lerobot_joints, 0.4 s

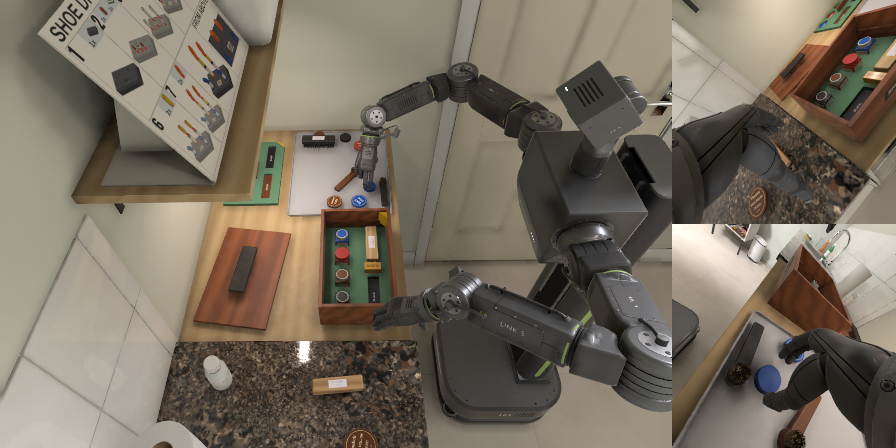R joints 84 65 -95 88 122 -60 -67, 512 -293 42, 0 0 -100, 22 98 0, 50, tips 13 8 104, 20 70 106, 6 71 106, -8 34 56, -18 33 50. L joints -15 118 17 124 91 -43 36, 468 284 191, 0 0 -100, -97 25 0, 81, tips 13 10 103, 18 -89 104, 3 -90 105, -11 -90 102, -24 -88 86. Torso joints 733. Base. Camera 576 732 1088, 3 -63 -78, -100 -1 -3
{"right_j1.pos": 83.9, "right_j2.pos": 64.9, "right_j3.pos": -94.9, "right_j4.pos": 87.5, "right_j5.pos": 122.1, "right_j6.pos": -60.3, "right_j7.pos": -66.7, "right_grip.pos": 62, "right_thumb_x.pos": 12.5, "right_thumb_y.pos": 8.1, "right_thumb_z.pos": 104.3, "right_index_x.pos": 20.0, "right_index_y.pos": 70.2, "right_index_z.pos": 105.5, "right_middle_x.pos": 5.7, "right_middle_y.pos": 70.6, "right_middle_z.pos": 105.8, "right_ring_x.pos": -7.9, "right_ring_y.pos": 33.7, "right_ring_z.pos": 55.7, "right_little_x.pos": -18.1, "right_little_y.pos": 33.3, "right_little_z.pos": 49.6, "left_j1.pos": -15.4, "left_j2.pos": 117.7, "left_j3.pos": 17.3, "left_j4.pos": 123.8, "left_j5.pos": 91.3, "left_j6.pos": -43.2, "left_j7.pos": 35.8, "left_grip.pos": 100, "left_thumb_x.pos": 12.7, "left_thumb_y.pos": 10.3, "left_thumb_z.pos": 103.3, "left_index_x.pos": 17.8, "left_index_y.pos": -89.0, "left_index_z.pos": 104.3, "left_middle_x.pos": 3.4, "left_middle_y.pos": -89.5, "left_middle_z.pos": 105.3, "left_ring_x.pos": -10.6, "left_ring_y.pos": -90.1, "left_ring_z.pos": 102.1, "left_little_x.pos": -23.7, "left_little_y.pos": -87.9, "left_little_z.pos": 85.7, "t1.pos": 733.1, "forward.pos": 0.0, "left.pos": 0.0, "turn_left.pos": 0.0}

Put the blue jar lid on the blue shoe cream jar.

{"right_j1.pos": 81.2, "right_j2.pos": 64.2, "right_j3.pos": -95.0, "right_j4.pos": 86.6, "right_j5.pos": 122.1, "right_j6.pos": -58.2, "right_j7.pos": -68.5, "right_grip.pos": 61, "right_thumb_x.pos": 12.6, "right_thumb_y.pos": 9.5, "right_thumb_z.pos": 104.3, "right_index_x.pos": 20.0, "right_index_y.pos": 69.1, "right_index_z.pos": 105.5, "right_middle_x.pos": 5.7, "right_middle_y.pos": 69.1, "right_middle_z.pos": 105.3, "right_ring_x.pos": -7.9, "right_ring_y.pos": 33.7, "right_ring_z.pos": 55.8, "right_little_x.pos": -17.9, "right_little_y.pos": 33.3, "right_little_z.pos": 49.1, "left_j1.pos": -15.4, "left_j2.pos": 117.7, "left_j3.pos": 17.3, "left_j4.pos": 123.8, "left_j5.pos": 91.3, "left_j6.pos": -43.2, "left_j7.pos": 35.8, "left_grip.pos": 100, "left_thumb_x.pos": 12.6, "left_thumb_y.pos": 10.3, "left_thumb_z.pos": 103.3, "left_index_x.pos": 17.8, "left_index_y.pos": -89.0, "left_index_z.pos": 104.3, "left_middle_x.pos": 3.4, "left_middle_y.pos": -89.5, "left_middle_z.pos": 105.3, "left_ring_x.pos": -10.6, "left_ring_y.pos": -90.1, "left_ring_z.pos": 102.1, "left_little_x.pos": -23.7, "left_little_y.pos": -87.9, "left_little_z.pos": 85.8, "t1.pos": 733.0, "forward.pos": 0.0, "left.pos": 0.1, "turn_left.pos": 0.0}
